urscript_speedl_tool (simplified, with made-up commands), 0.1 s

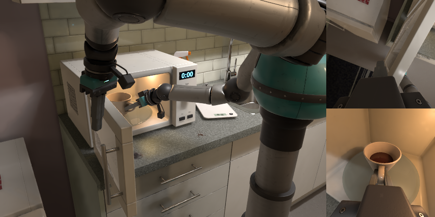R -153 472 1102, -70 50 51, 59 2 80, 14. L -165 301 593, -17 98 11, 52 0 86, 0. Camera 573, 0 40 92, 100 0 0

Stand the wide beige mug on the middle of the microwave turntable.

right: speedl(in_tool([-0.015, 0.002, 0.011, 0.00, 0.00, 0.00]), a=5)
right: rq_move(255)
left: speedl(in_tool([0.000, 0.000, 0.000, 0.00, 0.00, 0.00]), a=5)
left: rq_move(255)
